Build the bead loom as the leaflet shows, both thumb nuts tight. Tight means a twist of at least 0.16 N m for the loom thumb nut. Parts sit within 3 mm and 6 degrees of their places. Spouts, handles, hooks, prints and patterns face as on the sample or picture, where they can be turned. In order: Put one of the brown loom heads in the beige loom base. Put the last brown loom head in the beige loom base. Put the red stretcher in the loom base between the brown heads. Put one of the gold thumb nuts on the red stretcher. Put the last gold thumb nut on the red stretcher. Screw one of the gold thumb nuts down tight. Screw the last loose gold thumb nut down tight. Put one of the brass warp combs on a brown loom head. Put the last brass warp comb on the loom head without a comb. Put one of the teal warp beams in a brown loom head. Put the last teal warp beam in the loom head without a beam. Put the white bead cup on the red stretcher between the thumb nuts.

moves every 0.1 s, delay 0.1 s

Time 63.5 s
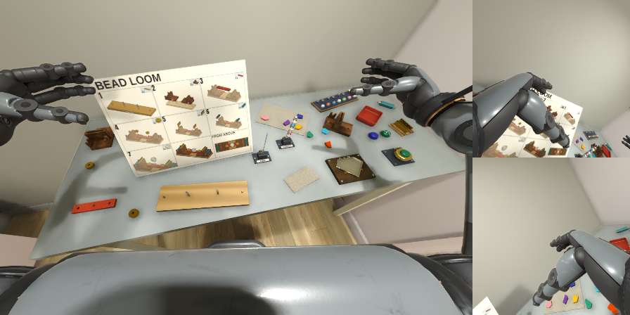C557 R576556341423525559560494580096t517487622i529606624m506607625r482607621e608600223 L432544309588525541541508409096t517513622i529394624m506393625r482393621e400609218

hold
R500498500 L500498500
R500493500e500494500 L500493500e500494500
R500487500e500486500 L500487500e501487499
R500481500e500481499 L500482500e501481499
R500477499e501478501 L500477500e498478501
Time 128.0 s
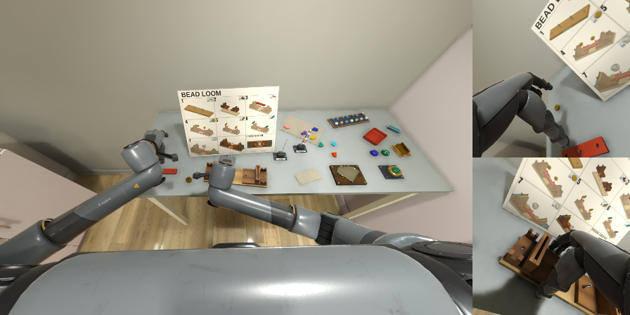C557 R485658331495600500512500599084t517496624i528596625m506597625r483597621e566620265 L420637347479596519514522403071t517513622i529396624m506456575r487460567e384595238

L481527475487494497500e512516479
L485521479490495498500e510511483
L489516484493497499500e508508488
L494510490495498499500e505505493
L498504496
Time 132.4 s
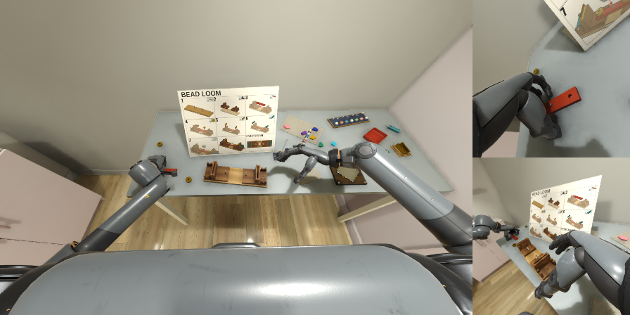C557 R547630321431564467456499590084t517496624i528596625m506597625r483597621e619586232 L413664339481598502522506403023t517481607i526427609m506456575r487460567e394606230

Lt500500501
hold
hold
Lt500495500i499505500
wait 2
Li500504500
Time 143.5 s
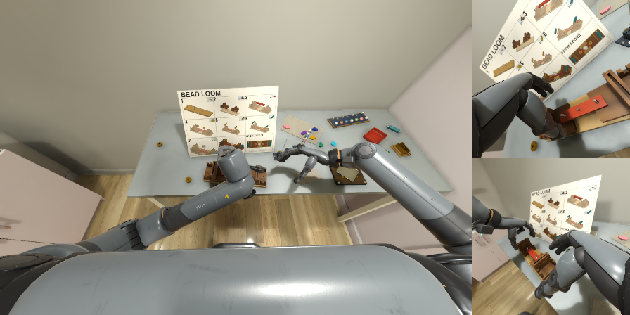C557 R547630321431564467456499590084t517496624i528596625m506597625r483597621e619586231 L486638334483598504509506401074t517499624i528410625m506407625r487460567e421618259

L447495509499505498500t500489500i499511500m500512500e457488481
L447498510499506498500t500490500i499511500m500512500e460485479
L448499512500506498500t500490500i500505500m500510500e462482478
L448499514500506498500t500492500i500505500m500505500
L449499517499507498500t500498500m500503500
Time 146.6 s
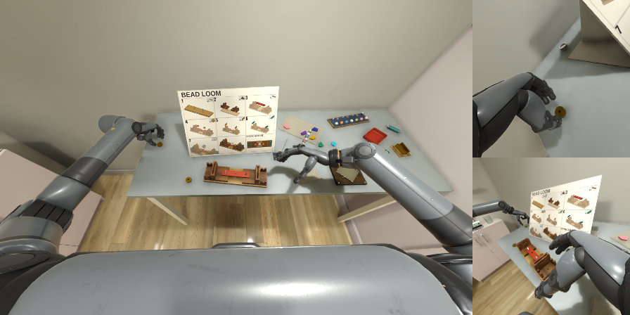C557 R547630321431564467456499590084t517496624i528596625m506597625r483597621e619586231 L401654378499600502468501405036t517480624i526427625m506427624r487460567e391595266

L500512499
L500508500
L500504500
hold
hold
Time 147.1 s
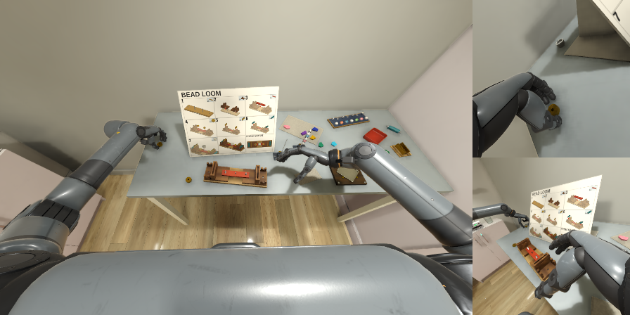C557 R547630321431564467456499590084t517496624i528596625m506597625r483597621e619586231 L401660378500600502468501405036t517480624i526427625m506427624r487460567e393597267

hold
Lt500495500i500504500m500504500
hold
Lt500495500i500504500m500504500
Lt500495500i500504500m500504500
Lt500496500i500504500m500504500
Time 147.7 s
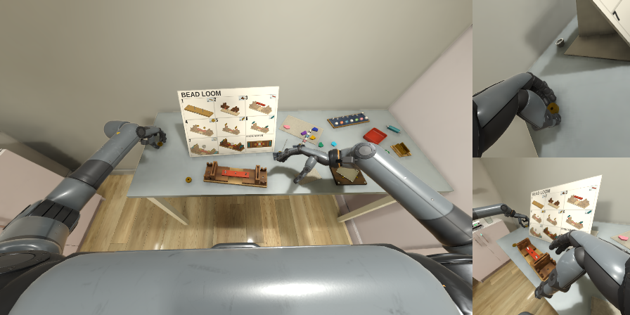C557 R547630321431564467456499590084t517496624i528596625m506597625r483597621e619586231 L401660378500600502468501405025t517474624i525432625m506432624r487460567e393597267

Lt500496500i500504500m500504500
Lt500496500i500505500m500504500
Lt500499500i500501500m500499500
Lt501493498i500502499m500502499r500500498
Lt501487496i500504498m500505498r500500497
Lt501487496i500506498m500506498r500500497
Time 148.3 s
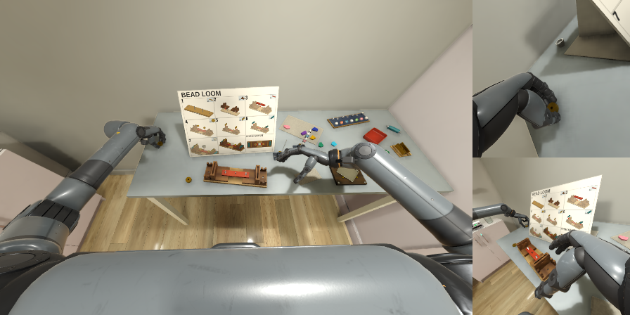C557 R547630321431564467456499590084t517496624i528596625m506597625r483597621e619586231 L401660378500600502468501405020t517471624i525435625m506434624r487460566e393597267

Lr500500497
Li499507499m500507498r500500497
Lr500500497
Lt501488497r500500497
hold
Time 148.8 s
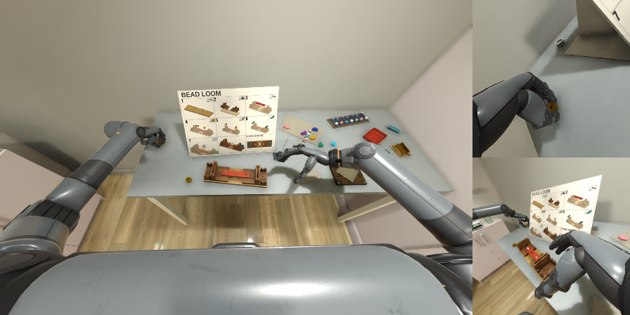C557 R547630321431564467456499590084t517496624i528596625m506597625r483597621e619586231 L401660378500600502468501405018t517470623i525436625m506434624r487460561e393597267

Lr500499497
L500497500
L500493500
L501483499r500499498
L504471497
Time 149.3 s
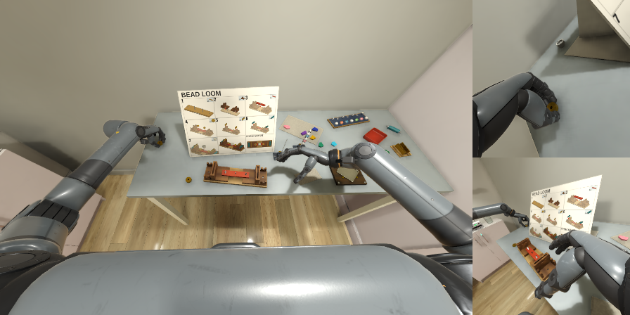C557 R547630321431564467456499590084t517496624i528596625m506597625r483597621e619586231 L401659378500600502468501405018t517470623i525436625m506434624r487459558e393596267

L511461491500499500500
L521458483500498500500t501487496i500507498m500507497r500499500
L531465475500498500500t501486496m500508497
L538475470500498500500
L543485467500497500500
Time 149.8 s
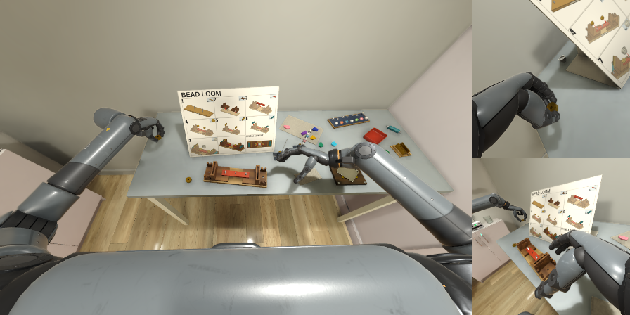C557 R547630321431564467456499590084t517496624i528596625m506597625r483597621e619586232 L410640371499600502470502405018t517470623i525436625m506435624r486457556e387593259

L545492466500497499500
L546498467499497499500
L547500468499497500500
L548500470500497500500
L549500472500497500500
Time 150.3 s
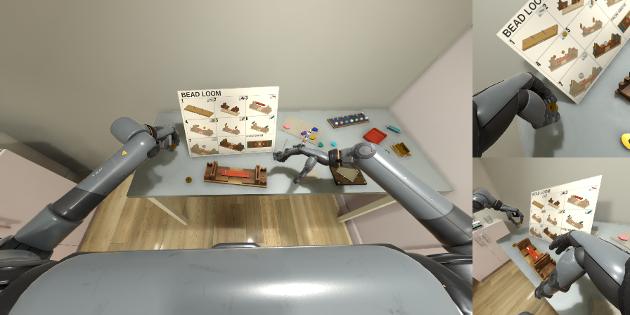C557 R547630321431564467456499590084t517496624i528596625m506597625r483597621e619586232 L436636352499600502476502403018t516470623i525436625m506435624r486457557e389600247

L551500474500497500500
L552500477500497500500e518517505
L553500480500497500500
L554500483
L555500485499498499500
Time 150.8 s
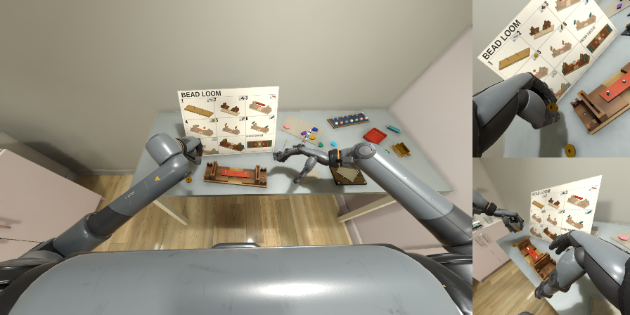C557 R547630321431564467456499590084t517496624i528596625m506597625r483597621e619586232 L462636340499600503482503402018t516470623i525436625m506435624r486457557e397608248

L555500488500497499500
L556501490500497500500
L556503490500498500500
L553506491500499500500
L548509492500499500500e534507515
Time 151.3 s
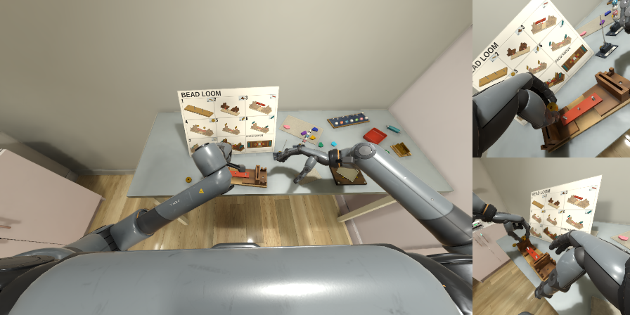C557 R547630321431564467456499590084t517496624i528596625m506597625r483597621e619586231 L492637333499600503487503401018t516470623i525436625m506435624r486457557e417618258

L538512493500499499500e526504510
L525515495500499499500e517503503
L514515497e510502500
L506511499e503501499
L502506500
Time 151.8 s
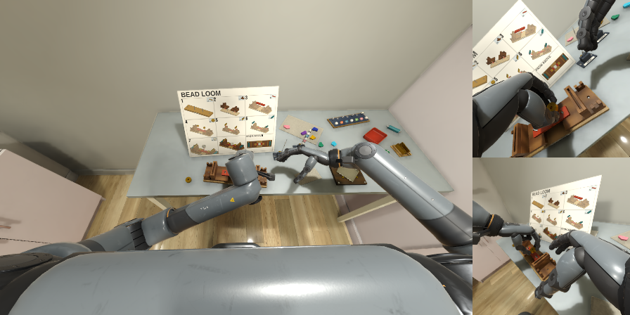C557 R547630321431564467456499590084t517496624i528596625m506597625r483597621e619586231 L510644330500600503488503401018t516470623i525436625m506435624r486457557e430620262

hold
hold
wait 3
L499501500
L499503500500499500500
L499505500
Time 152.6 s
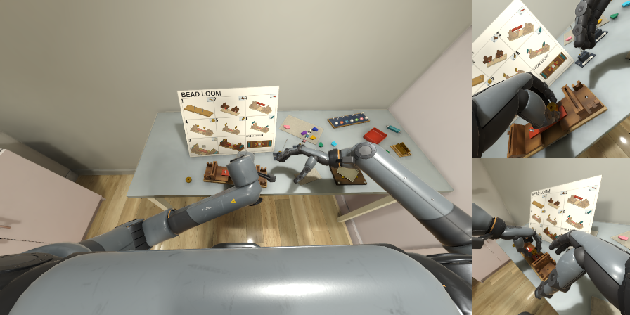C557 R547630321431564467456499590084t517496624i528596625m506597625r483597621e619586231 L511646330500600503488503401018t516470623i525436625m506435624r486457557e430620261

L500506500
L500505500
L500504500
L499504500
L499504500
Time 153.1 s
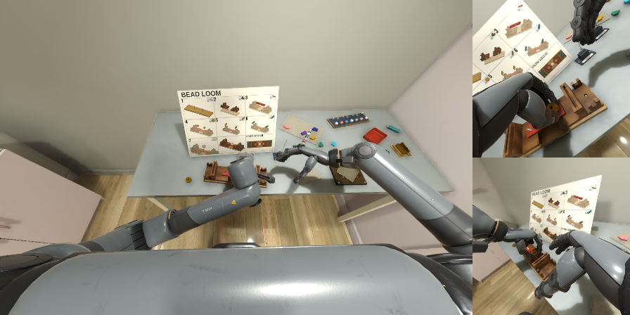C557 R547630321431564467456499590084t517496624i528596625m506597625r483597621e619586231 L511648330500600503489503401018t516470623i525436625m506435624r486457557e430620261

L500503499
L500503499t503486496
L500504500
L500506500
L500505500
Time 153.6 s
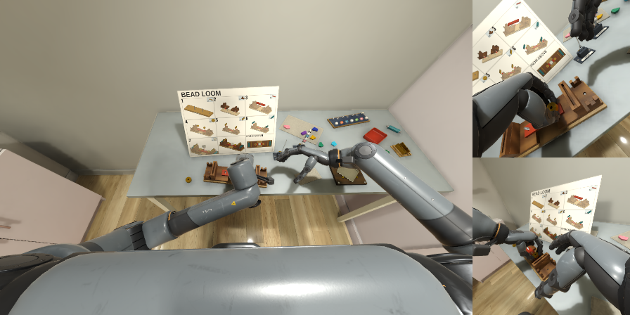C557 R547630321431564467456499590084t517496624i528596625m506597625r483597621e619586231 L510651330500600503489503401018t518470623i525436625m506435624r486457557e429620260

hold
L500500500
Lt501487496
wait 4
Lt500488497m500506498
Lt500494499i500503499m500503499
Lt500501500i500499500m500499500
hold
Lt500501500i500498500m500498500
Lt500502500i500498500m500498500
Lt500504500i500496500m500496500
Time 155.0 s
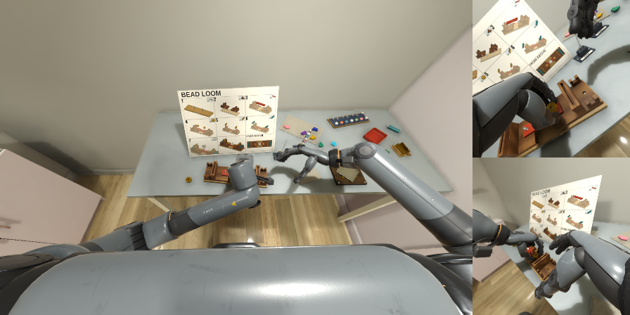C557 R547630321431564467456499590084t517496624i528596625m506597625r483597621e619586231 L510651330500600503489503401022t517472624i525434625m506433624r486457557e429621260

Lt500507500i501493500m500494500r500502504
Lm500496500r500501505
Lr500501505
Li500499500m500499500r500501505
Lr500501505
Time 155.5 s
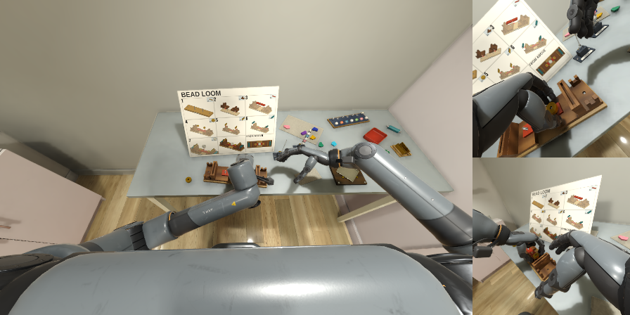C557 R547630321431564467456499590084t517496624i528596625m506597625r483597621e619586231 L510651330500600503489503401035t517479624i526427625m506427624r487459563e429621260

hold
hold
L500495500
L500490500
L498482500
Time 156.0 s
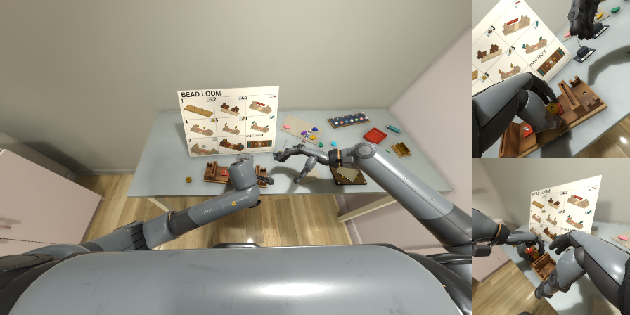C557 R547630321431564467456499590084t517496624i528596625m506597625r483597621e619586231 L510649330500600503489503401036t517479624i526427625m506427624r487459566e430620260

L493476499500498500500
L477475498500495500500
L460478498500493500500
L451485497500492500500
L448491497500490500500e471496481
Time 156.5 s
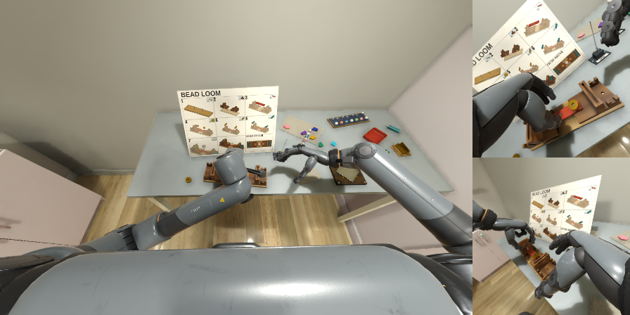C557 R547630321431564467456499590084t517496624i528596625m506597625r483597621e619586231 L498638329500600503497503400036t517479624i526427625m506427624r487459566e425620258

L447496497499489501500e471494479
L447498497499489501500e473494476
L447501497499489501500e475493474
L447503497500488500500e476491472
L448507498500488500500
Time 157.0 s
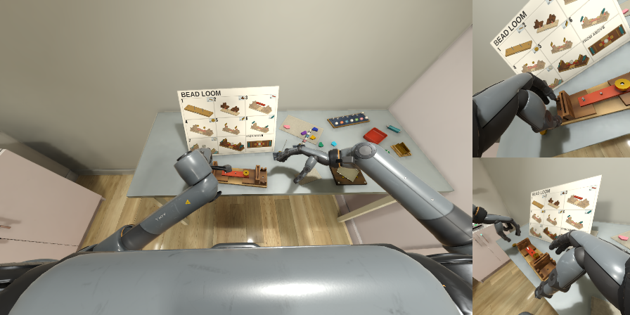C557 R547630321431564467456499590084t517496624i528596625m506597625r483597621e619586231 L466637327500600502520502402036t517479624i526427625m506427624r487459566e408616242

L449512498500489501500
L456518498500491501500
L465522498500493500500
L477524499500495500500
L487523500500497501500
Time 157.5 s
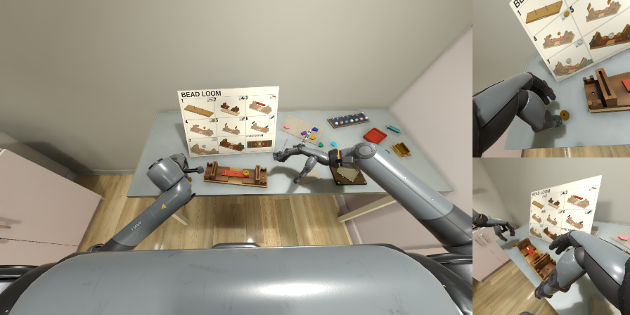C557 R547630321431564467456499590084t517496624i528596625m506597625r483597621e619586231 L446646327500600502534502406036t517479624i526427625m506427624r487459566e401612230

L495516500500498501500e498499497
L499509500
hold
L500501500
hold
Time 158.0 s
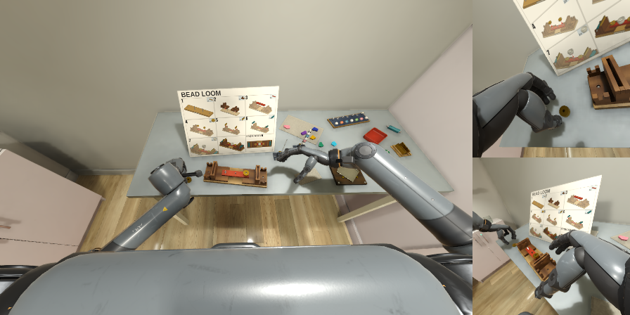C557 R547630321431564467456499590084t517496624i528596625m506597625r483597621e619586231 L444652327499600502536502407036t517479624i526427625m506427624r487459566e401611228

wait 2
L503502501
L505504502
L506508503
L506512503
L504514502
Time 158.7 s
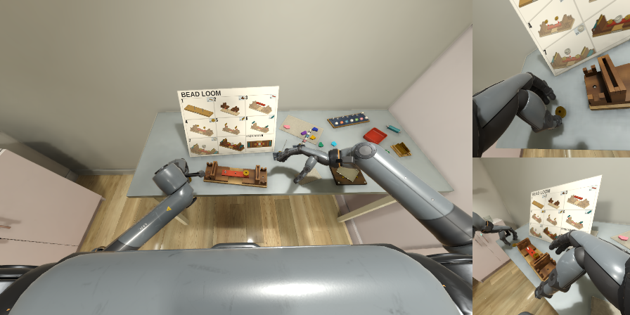C557 R547630321431564467456499590084t517496624i528596625m506597625r483597621e619586231 L446655328499600502536502407036t517479624i526427625m506427624r487459566e402613229

L501514500
L500512500
L500508500
hold
hold
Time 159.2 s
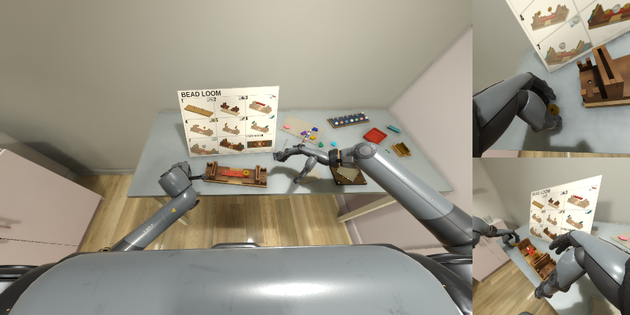C557 R547630321431564467456499590084t517496624i528596625m506597625r483597621e619586231 L446661328499600502536502407036t517479624i526427625m506427624r487459566e404614229

hold
Lt500495500i500505500m500505500
hold
Lt500495500i499505500m500505500
Lt500496500i499505500m500505500
Lt500496500i499505500m500505500
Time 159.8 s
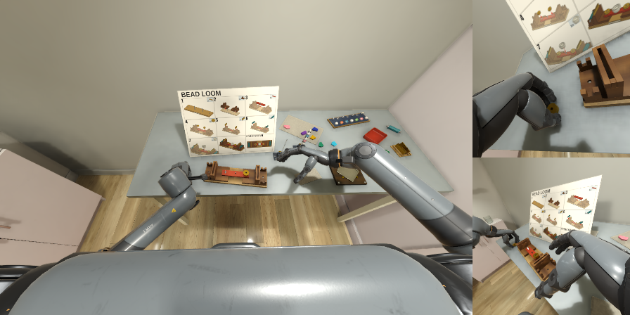C557 R547630321431564467456499590084t517496624i528596625m506597625r483597621e619586231 L446660328499600502536502407025t517474624i525432625m506432624r487459566e403614229

Lt500496500i499506500m500505500
Lt499501500i499506500m500499500
Lt500498500i500501500m500501500
Lt501491498i500502499m500503499r500500499
Lt502486496i500504498m500506498r500500497
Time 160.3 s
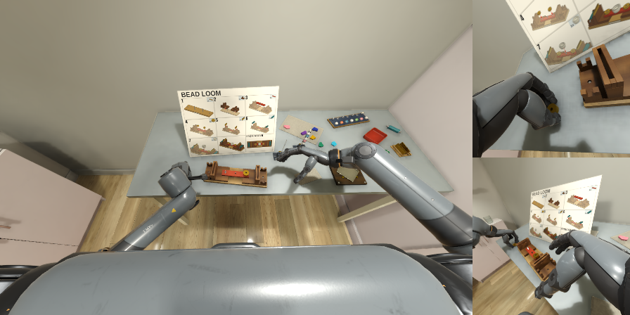C557 R547630321431564467456499590084t517496624i528596625m506597625r483597621e619586231 L446660328499600502536502407020t517472624i525437625m506435625r487459566e403614229

Lt501489497m500505498
Lt501490497i500506498m500506498r500500497
Lr500500497
hold
Lr500500497
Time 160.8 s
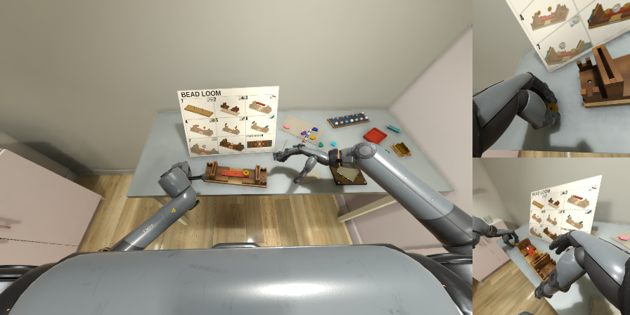C557 R547630321431564467456499590084t517496624i528596625m506597625r483597621e619586231 L446660328499600502536502407018t517471623i525437624m506436625r487459561e403614229

L500498500
L500493500r500499497
L501484500500501500500
L503472500500504500500
L510462501500507500500r500499499e492495510
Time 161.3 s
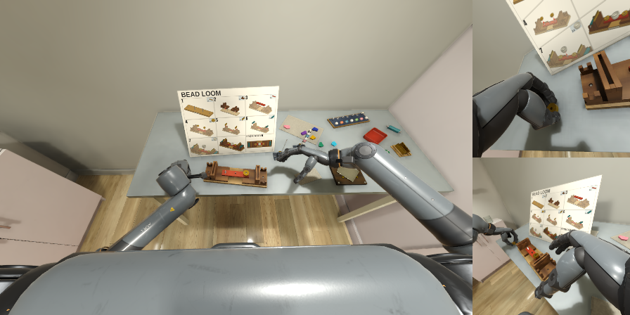C557 R547630321431564467456499590084t517496624i528596625m506597625r483597621e619586231 L447656328499600502534502406018t517471623i525437624m506436625r487458558e403613229

L520457502500510500500e495497518
L532463503500513500500e501502525
L543474505500515500500
L549485506500515500500
L552494506500515500500
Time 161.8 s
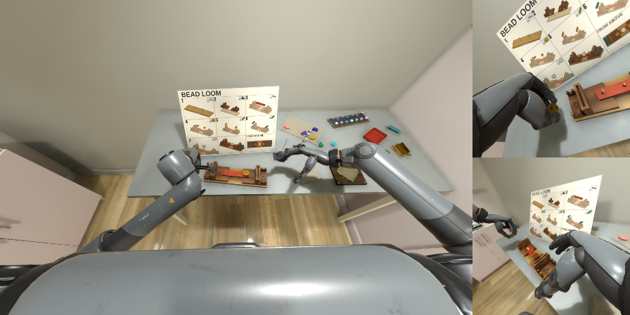C557 R547630321431564467456499590084t517496624i528596625m506597625r483597621e619586232 L463637330499600503513503401018t517471623i525437624m506436625r486458557e403614240

L551502505500514500500t501489497
L546508504501512499500t501487497m500507497
L536513504501509499500t501486496i499507498e513503516
L523517503500506499500t501485496m500508497
L512516501500504499500
